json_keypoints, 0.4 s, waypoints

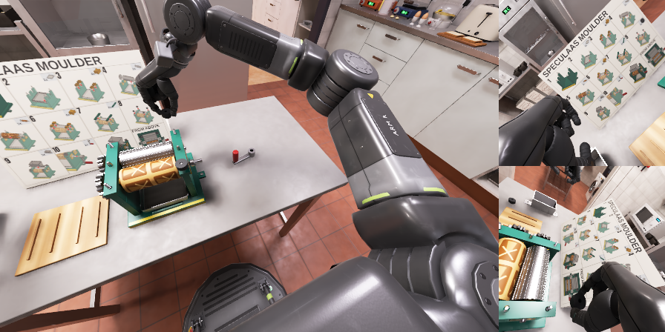R 572 1 986, 0 0 -100, 46 89 0, 11, tips 15 29 124, 15 65 125, 7 45 63, -10 42 56, -22 41 51. L 513 419 1014, 0 0 -100, -98 19 0, 17, tips 17 -24 106, 17 -69 107, 6 -44 74, -10 -40 66, -21 -40 59. Base. Camera 141 -31 1266, 53 -29 -80, -40 -91 6
{"right": {"points": [572.6, 1.9, 1105.9, 565.3, -12.1, 986.0, 579.5, 15.0, 985.9], "thumb": [15.2, 29.5, 124.5], "index": [14.9, 65.2, 125.4], "middle": [6.6, 44.7, 62.7], "ring": [-10.4, 42.0, 56.0], "little": [-21.8, 41.3, 51.2]}, "left": {"points": [512.8, 419.1, 1133.7, 494.5, 422.3, 1013.6, 531.3, 415.2, 1013.7], "thumb": [17.3, -24.0, 106.2], "index": [17.1, -69.2, 107.4], "middle": [6.2, -43.8, 74.0], "ring": [-9.7, -40.4, 65.9], "little": [-21.0, -39.5, 59.2]}, "base": [0.0, 0.0, 0.000]}

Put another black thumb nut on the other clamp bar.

{"right": {"points": [462.9, 103.6, 1111.9, 459.7, 93.7, 991.9, 464.0, 113.2, 991.9], "thumb": [16.8, 44.3, 120.5], "index": [17.1, 51.4, 121.4], "ring": [-10.6, 42.3, 55.6], "little": [-21.2, 40.6, 51.4]}, "left": {"points": [512.7, 419.0, 1133.7, 494.3, 422.2, 1013.7, 531.3, 415.1, 1013.8], "thumb": [17.2, -24.1, 106.1], "index": [17.1, -69.1, 107.3], "middle": [6.3, -44.0, 74.1], "ring": [-9.7, -40.4, 66.1], "little": [-21.5, -39.5, 58.5]}, "base": [-0.2, -0.2, 0.000]}
